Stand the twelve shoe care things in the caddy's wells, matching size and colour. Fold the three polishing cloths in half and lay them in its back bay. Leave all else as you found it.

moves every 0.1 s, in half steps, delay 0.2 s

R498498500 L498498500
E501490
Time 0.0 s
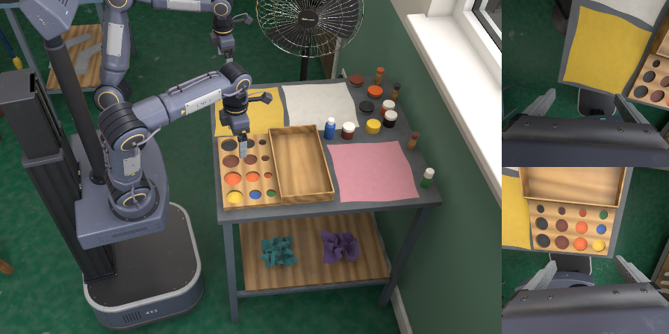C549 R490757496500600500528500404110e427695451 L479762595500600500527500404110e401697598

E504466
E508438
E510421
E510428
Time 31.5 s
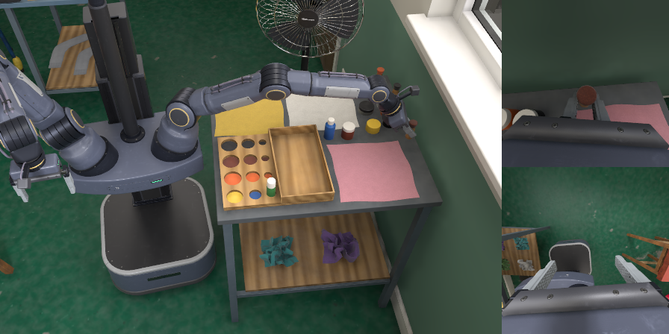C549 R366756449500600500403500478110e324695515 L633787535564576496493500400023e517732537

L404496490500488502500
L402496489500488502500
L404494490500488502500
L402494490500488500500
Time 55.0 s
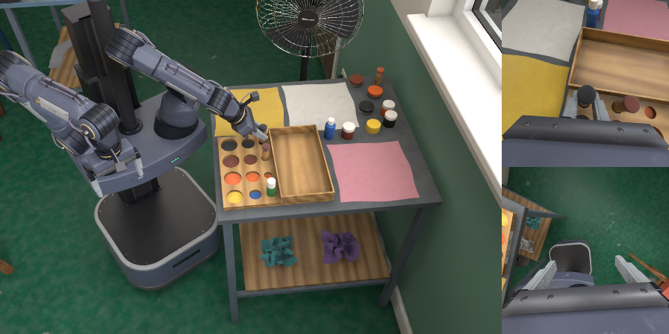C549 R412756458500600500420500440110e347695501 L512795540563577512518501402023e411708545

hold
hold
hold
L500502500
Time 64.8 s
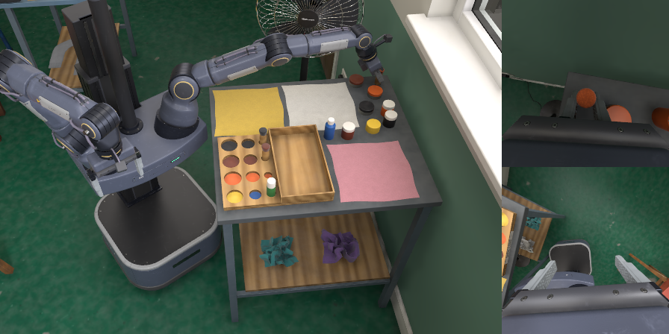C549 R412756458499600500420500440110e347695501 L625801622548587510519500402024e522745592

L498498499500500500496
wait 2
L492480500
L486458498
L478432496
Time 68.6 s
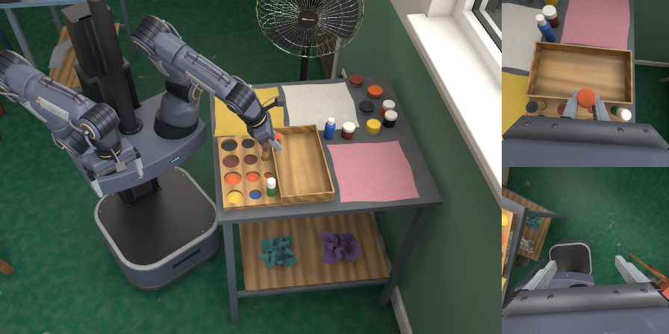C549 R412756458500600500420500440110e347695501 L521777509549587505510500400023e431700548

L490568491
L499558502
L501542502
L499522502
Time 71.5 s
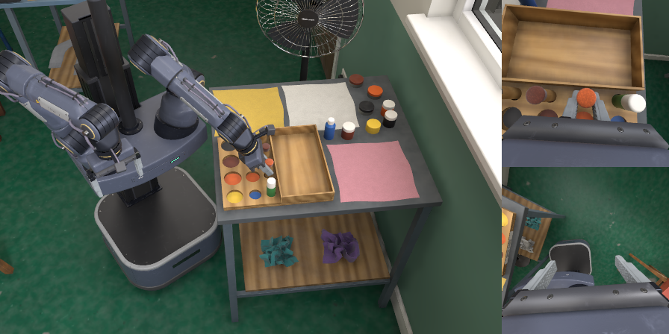C549 R412756458500600500420500440110e347695501 L516797503549587506509501400023e429707536

L499504502
L499502502
hold
L499500502
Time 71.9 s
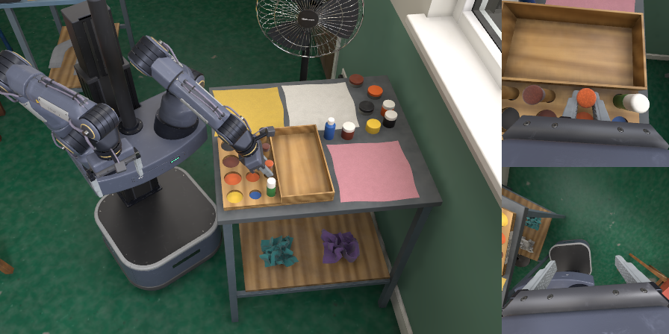C549 R412756458500600500420500440110e347695501 L515799503549587506509501400023e429708535

hold
hold
L499498502500500500518
hold
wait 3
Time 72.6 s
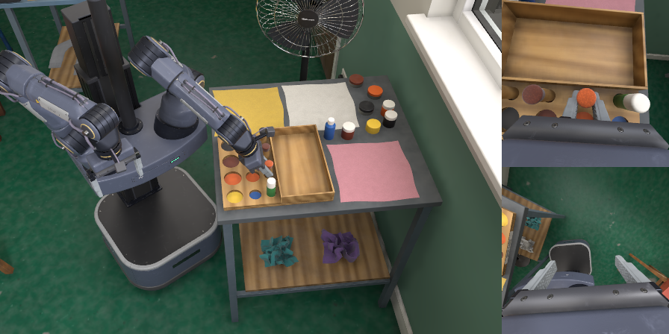C549 R412756458500600500420500440110e347695501 L515799503549587506509501400028e429708535

hold
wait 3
L498480501498500499514
L495458503
L493434502
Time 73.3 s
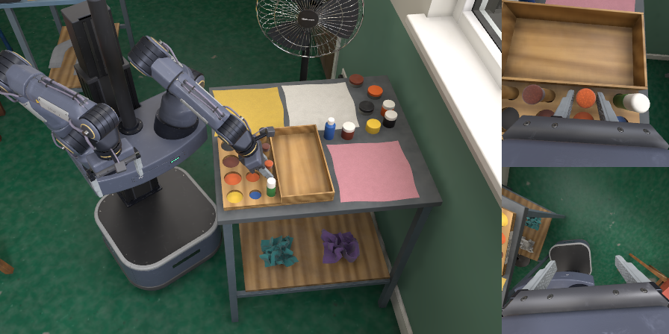C549 R412756458500600500420500440110e347695501 L515799503549587506509501400041e429708535

L495420503e482482532
L506418516501504502500
L522426532501508504500
L545454551500512506500
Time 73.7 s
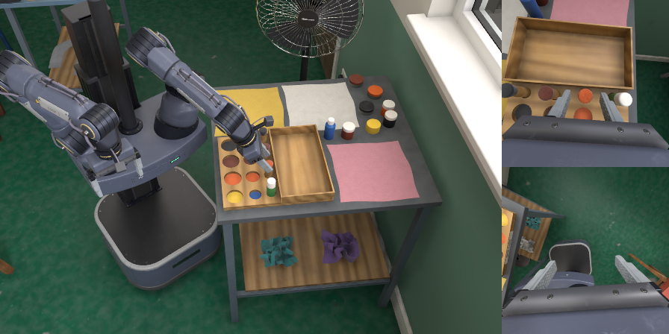C549 R412756458500600500420500440110e347695501 L514786503549587505509500400055e426704541

L562480564502516507500
L568494572502518509500
L568494572500518508500
L567494570500516508500
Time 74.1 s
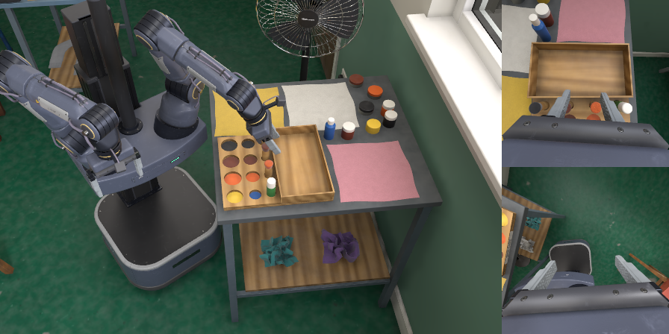C549 R412756458500600500420500440110e347695501 L525776515545590501498502400055e439695556

L567492570502516509500
L568492572502518509500
L567494570500518508500
L566496572500516508500
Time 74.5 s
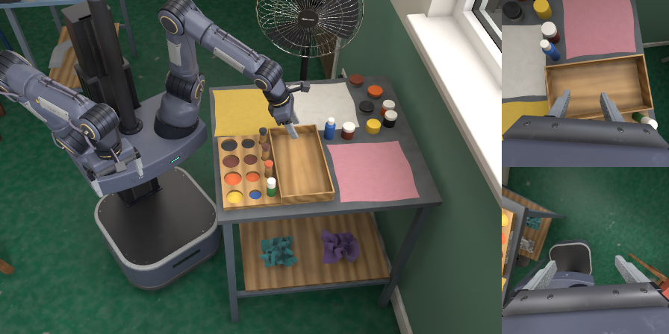C549 R412756458500600500420500440110e347695501 L538775528539592496487502401055e451693565

L565496569500516508500
L567496568499518504500
L569498569496520499500
L569500569494522492500
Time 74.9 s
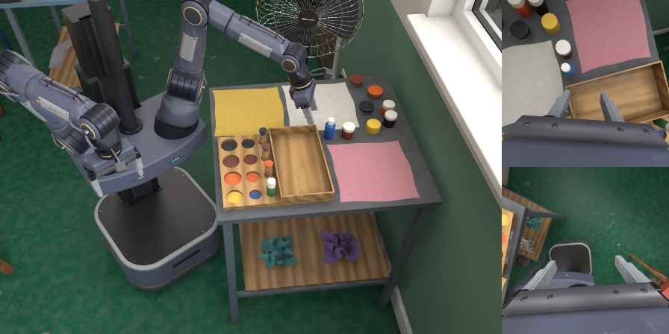C549 R412756458500600500420500440110e347695501 L553774542532595492474500403055e465694574

L571500569490522485500
L570502567489522482500
L571502569489524480500
L573504570489524480500
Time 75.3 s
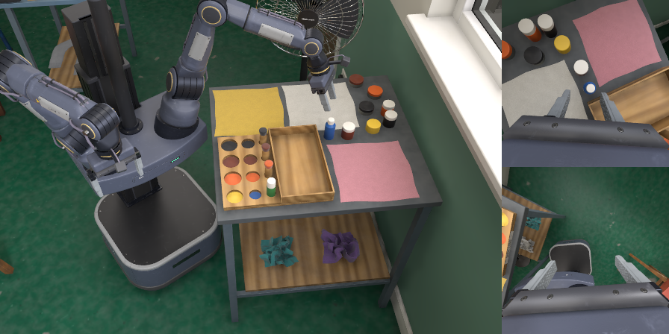C549 R412756458500600500420500440110e347695501 L571774558535592480457497410055e477697581

L571504569489524480500
L569504569491524483500e563540512
L569504569491524483500e568548516
L570506565489524480500e572556525
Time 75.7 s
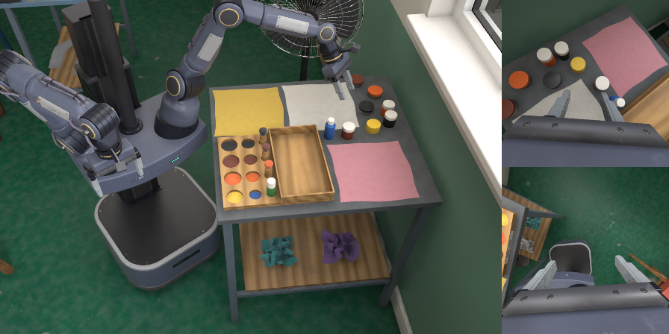C549 R412756458500600500420500440110e347695501 L585775570541585467443496418055e486701584

L571508563487522480500
L571516550490520485500
L572526538493516488500
L563536512496508493500
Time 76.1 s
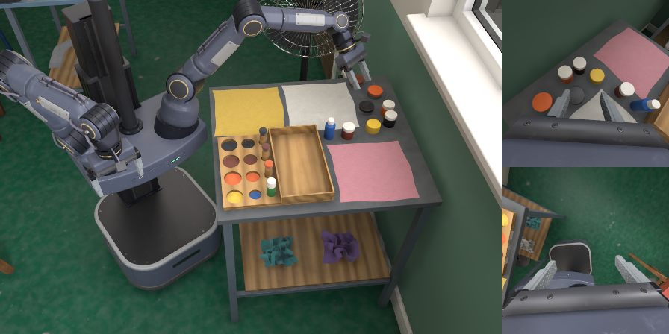C549 R412756458500600500420500440110e347695501 L601777583545576453429498430055e502714589

L556540494
L544534486
L528524490
L514512494
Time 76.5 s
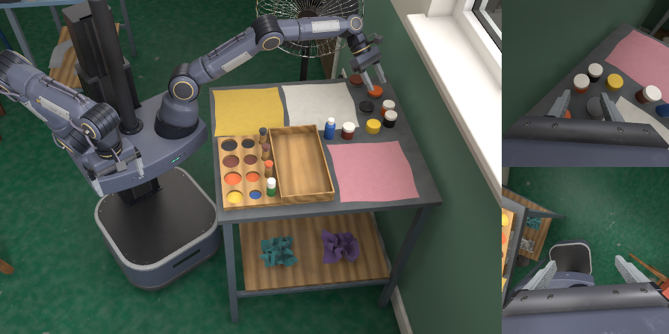C549 R412756458500600500420500440110e347695501 L617785586545572447424499435055e517734594

hold
hold
hold
hold
